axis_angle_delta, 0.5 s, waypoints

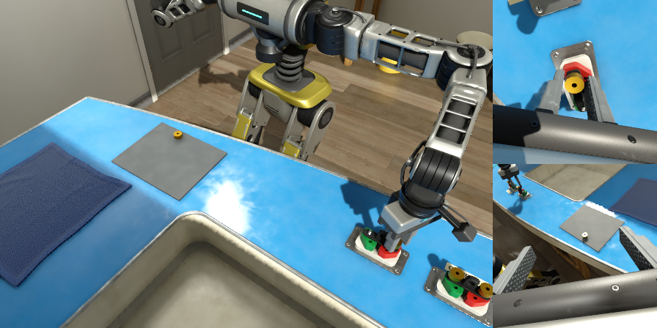R 250 -246 323, 46 77 -44, 86 -50 2, 110. L 308 599 60, 0 0 -100, 94 -34 0, 28. Base. Camera 784 671 688, -48 -51 -72, -71 70 -3

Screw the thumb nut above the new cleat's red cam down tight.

right position: 0.0 0.0 0.0
left position: -0.5 0.0 0.0; rotation: 0.00 0.00 1.00 63.9
